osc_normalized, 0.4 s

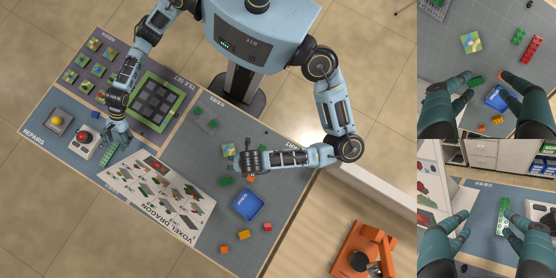R 613 -276 100, 72 18 -67, 24 -97 -1, 57, tips 19 -37 131, 19 36 131, -19 37 131, -19 -37 131. L 416 219 152, 0 0 -100, -42 91 0, 46, tips 19 31 131, 19 -31 131, -19 -31 131, -19 31 131. Base. Camera 519 135 1115, -13 -9 -99, -52 85 -1

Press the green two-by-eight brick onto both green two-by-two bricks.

[0.313, -0.161, -0.192, -0.006, 0.044, -0.230, -0.03, 0.000, 0.000, 0.000, 0.000, 0.000, 0.000, 0.000, 0.000, 0.000, 0.000, 0.000, 0.000, 0.000, 0.000, 0.000, 0.000, 0.000, 0.000, 0.17, 0.000, 0.000, 0.000, 0.000, 0.000, 0.000, 0.000, 0.000, 0.000, 0.000, 0.000, 0.000, 0.000, 0.000, 0.000]
